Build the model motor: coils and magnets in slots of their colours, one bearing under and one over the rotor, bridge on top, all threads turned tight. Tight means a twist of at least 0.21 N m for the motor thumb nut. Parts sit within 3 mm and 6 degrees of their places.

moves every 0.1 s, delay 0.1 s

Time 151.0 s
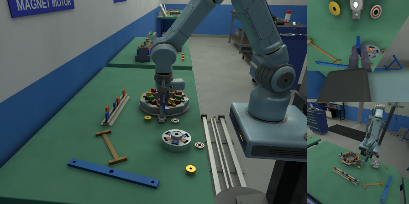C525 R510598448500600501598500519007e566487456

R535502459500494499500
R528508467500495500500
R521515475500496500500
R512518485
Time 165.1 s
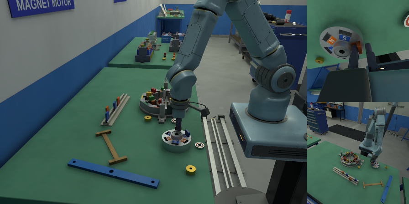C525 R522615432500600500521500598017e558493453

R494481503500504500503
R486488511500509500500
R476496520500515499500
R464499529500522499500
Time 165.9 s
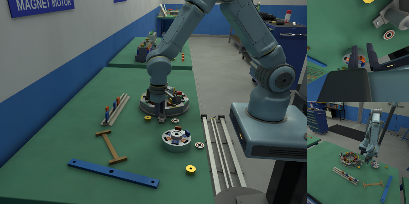C525 R501608449501600500562499578020e554495461

R452500537501531501500
R452501537501531500500
R452501536500530500500
R452500536500530501500
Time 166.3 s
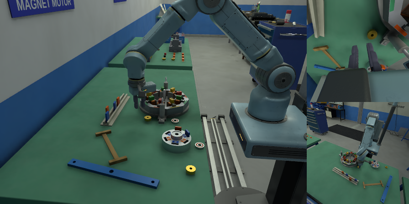C525 R480608465501600501591499541020e544505465

R454500535500529501500
R459500532500526501500
R467501525500520500500
R478500516500513500500
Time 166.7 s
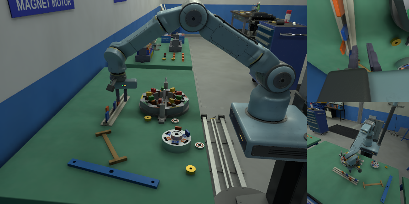C525 R461608481501600500600499499020e533520469

R487502509500508501500
R495503504
R498504501
R499503500501500500500
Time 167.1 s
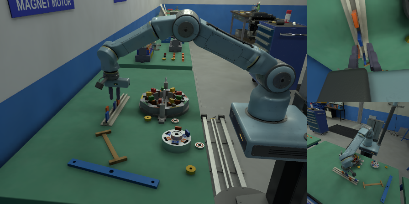C525 R454609486501600500599500484020e529527471

R500501500
R500500500500500500500
hold
R500500500500499500500
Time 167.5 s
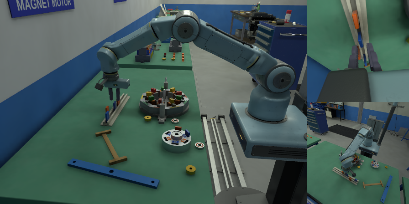C525 R454609486501600501599500484020e528528471

R500501499500497500500
R500503499500496500500
R501508499500496500500
R501511499500496500500
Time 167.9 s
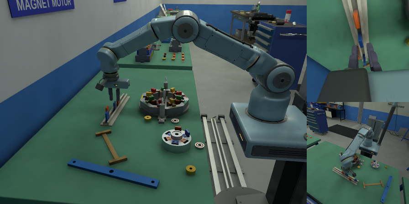C525 R454610486501600501599500488020e528528471

R501511500
R502509500
R502506499
R501503499500500500480
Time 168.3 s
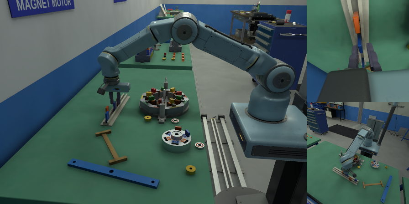C525 R454615486501600501600499491020e528529471

hold
hold
hold
hold
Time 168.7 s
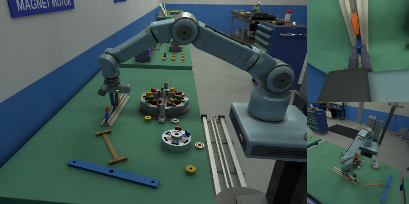C525 R455615485501600501600499491007e528529471

hold
R500498500
R500495500
R500488500
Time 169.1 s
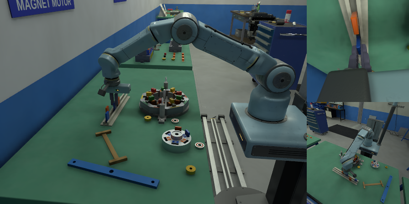C525 R455615485501600501600499491007e528529471

R501477499500499500500e507487503
R505467494500496500500
R513463486500492500500
R522467475500486500500
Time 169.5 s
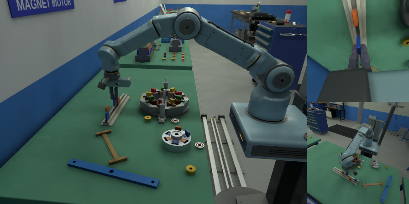C525 R456606484500600501600500494007e530524472

R531479464500480500500
R537490458500476500500
R540496454500474499500
R541498454500474499500
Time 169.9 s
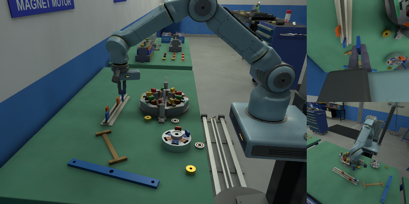C525 R468596470500600501597500522007e541508465

R540500454500474500500
R541500454500474500500
R541500454500474499500
R540500454500473499500
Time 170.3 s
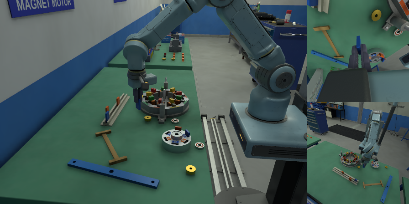C525 R484595451500600501583500555007e553497459

R540499454500473500500
R540500455500474500500
R539502455500475500500
R535507460500478499500
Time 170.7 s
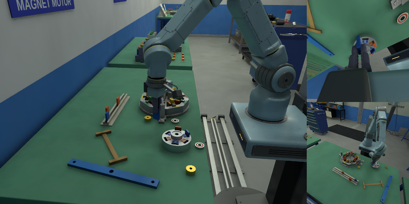C525 R504595428500600501550500587007e561491452

R528515468500482499500
R519521478499487500500
R511522487499493500500
R505518495500497500500
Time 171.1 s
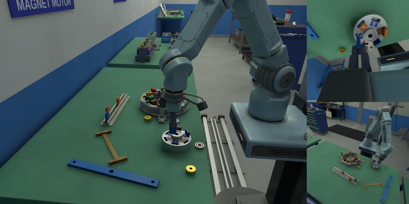C525 R516602414500600500524500597007e563491446

R501511498
R500505499
hold
hold
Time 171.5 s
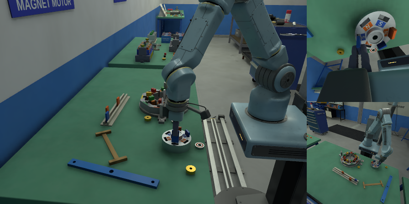C525 R517607412500600500521500598007e561494444

hold
R500500501
R500502501
R500503501
R500504500
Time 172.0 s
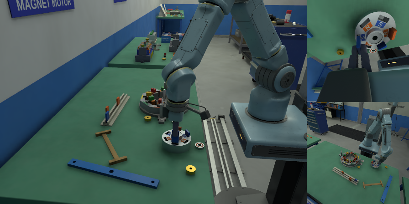C525 R517607412500600500521500598007e560494444

R501505500
R501506500
R500506500
R500506500
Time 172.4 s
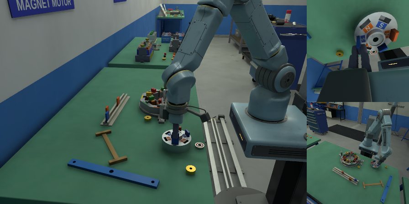C525 R518610412500600500521500598007e559495443

R500506500
R500506500
R500507500
R500507501
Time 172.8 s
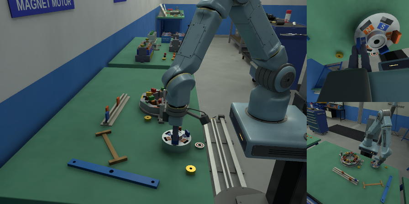C525 R517612412500600500521500598007e558496442

R500507501
R500507500
R500507500
R500507500
